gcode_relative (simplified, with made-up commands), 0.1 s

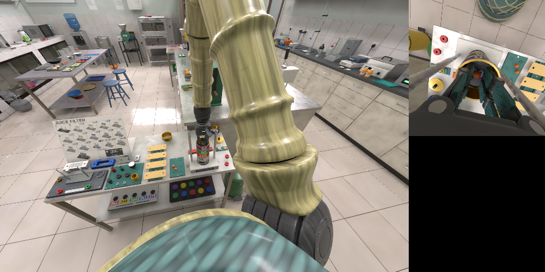R 537 -409 210, -1 0 -100, 50 86 0, 22. Base. Head -41 44. Camera 113 -55 802, 54 -47 -70, -65 -76 0

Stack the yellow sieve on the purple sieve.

G91 G1 X0.4 Y0.3 Z9.7
